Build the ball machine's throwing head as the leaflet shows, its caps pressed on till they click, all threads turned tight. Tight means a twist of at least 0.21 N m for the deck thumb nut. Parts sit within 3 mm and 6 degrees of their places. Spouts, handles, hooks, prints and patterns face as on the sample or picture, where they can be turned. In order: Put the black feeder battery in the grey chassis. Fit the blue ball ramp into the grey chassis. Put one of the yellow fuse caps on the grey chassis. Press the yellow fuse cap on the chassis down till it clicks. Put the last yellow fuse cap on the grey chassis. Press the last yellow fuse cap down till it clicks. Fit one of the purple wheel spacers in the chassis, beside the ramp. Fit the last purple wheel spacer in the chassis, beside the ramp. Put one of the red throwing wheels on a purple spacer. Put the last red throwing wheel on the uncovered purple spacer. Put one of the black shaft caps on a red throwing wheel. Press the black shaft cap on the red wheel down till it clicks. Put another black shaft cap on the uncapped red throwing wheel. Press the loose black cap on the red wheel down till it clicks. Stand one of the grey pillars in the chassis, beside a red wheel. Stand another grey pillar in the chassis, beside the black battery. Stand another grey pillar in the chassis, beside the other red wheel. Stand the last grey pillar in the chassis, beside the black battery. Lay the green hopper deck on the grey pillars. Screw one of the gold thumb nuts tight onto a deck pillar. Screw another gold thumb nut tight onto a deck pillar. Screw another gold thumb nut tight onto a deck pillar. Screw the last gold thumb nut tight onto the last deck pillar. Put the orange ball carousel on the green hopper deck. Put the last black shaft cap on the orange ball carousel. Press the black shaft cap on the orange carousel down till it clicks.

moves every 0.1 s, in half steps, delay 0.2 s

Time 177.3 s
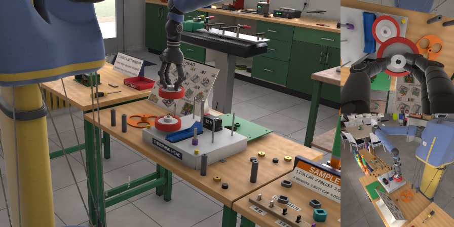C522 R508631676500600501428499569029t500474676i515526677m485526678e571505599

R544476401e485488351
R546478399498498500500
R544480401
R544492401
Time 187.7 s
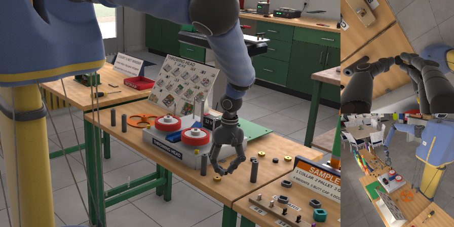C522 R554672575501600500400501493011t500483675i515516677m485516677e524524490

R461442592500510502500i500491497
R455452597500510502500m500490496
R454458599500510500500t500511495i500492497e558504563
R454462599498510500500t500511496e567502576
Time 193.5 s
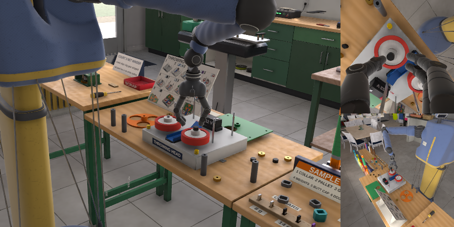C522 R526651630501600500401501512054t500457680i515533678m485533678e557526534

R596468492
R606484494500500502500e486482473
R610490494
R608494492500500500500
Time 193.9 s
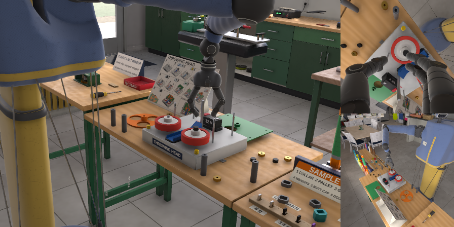C522 R547642628499600500401499511046t500465677i515533678m485533678e553521527

R606496492500500500500
R604506492
R602520492
R592542493500500500500e511510521
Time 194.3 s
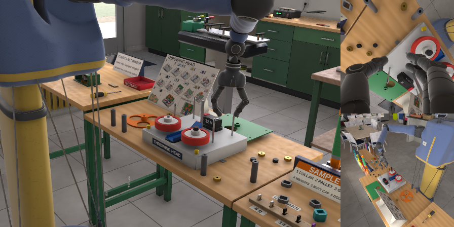C522 R567641627497600500401497511046t500465677i515533678m485533678e553520526

R580562493e516514531
R560582495
R544594495
R526600497500500498500
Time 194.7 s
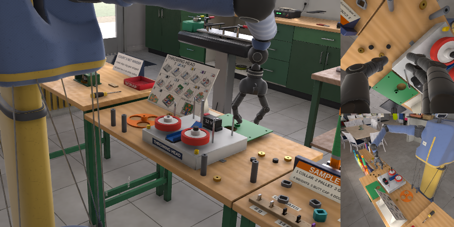C522 R587654625495600500401495511046t500465677i515533678m485533678e556523532

R516600497
R506592498500500500500e510538531
R500576498
R496552502
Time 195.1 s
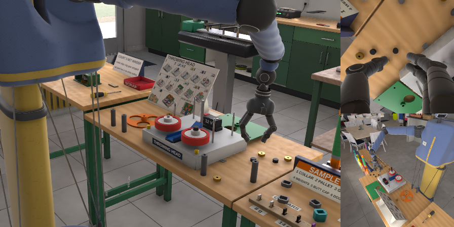C522 R592673624495600500401495511046t500465677i515533678m485533678e559532539

R496534500
R496516500
hold
hold
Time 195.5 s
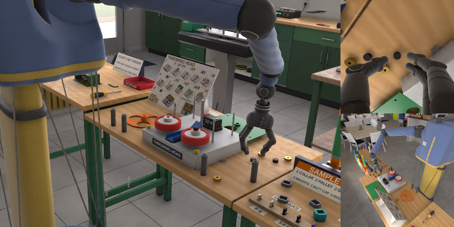C522 R593683624494600500401495511046t500465677i515533678m485533678e560536542

hold
R500510498t500505500i500496500m500497500
R500522498500500498500t500512500i500488500m500489500
R498528498500500496500t500512500i500488500m500489500
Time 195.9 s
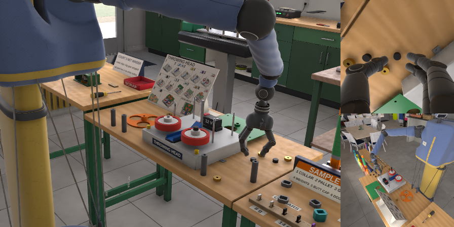C522 R592684624495600500401495511046t500465677i515533678m485533678e560536542

R498526500t500513500i500488500m500489500
R498516500502500496500t500506500i500494500m500495500
R498506500t500504500i500495500m500496500
R496502498500500496500t500501500i500499500m500496500
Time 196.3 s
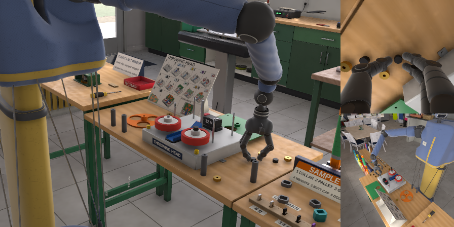C522 R593690624497600500401497511018t500480677i515520678m485522678e560539543

Rt500507498i500494498m500496499
R494502498500500498500t500513495i500490496m500492497
R494502498500500498500t500515493i500488495m500491496
Rt500512495i500490496m500493497
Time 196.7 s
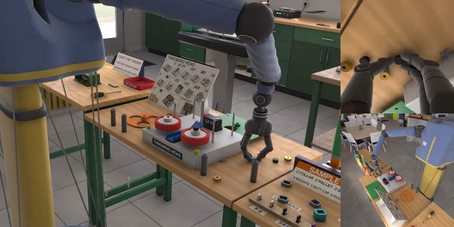C522 R593690624499600500401499511013t500482676i515517678m485518677e559539543

R496500500i500490497m500493498
Rt500512496m500492498
Ri500490497
R496496500m500491497
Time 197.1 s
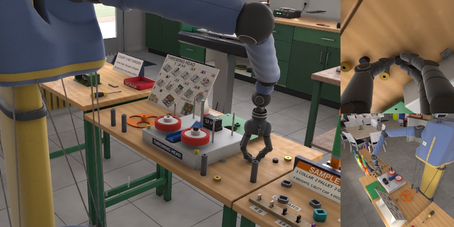C522 R593690624500600500401500511011t500483676i515517678m485518677e559539542

R496478500
R496454502t500510496i500491497m500493497
R496424502t500508497i500492497m500494498e497466480
R492402502e495458474
R486390505t500507497i500493497m500495498e492454470
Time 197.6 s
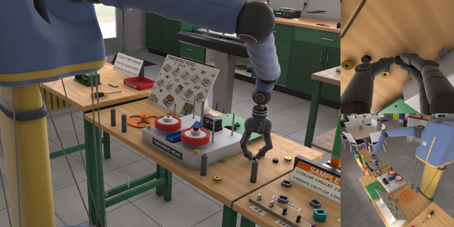C522 R593682624500600500401500511012t500483676i515517678m485518677e559535539

R480390509i500493498e493458474
R473392514e493464478
R463396518e493468480
R447404523e495470486
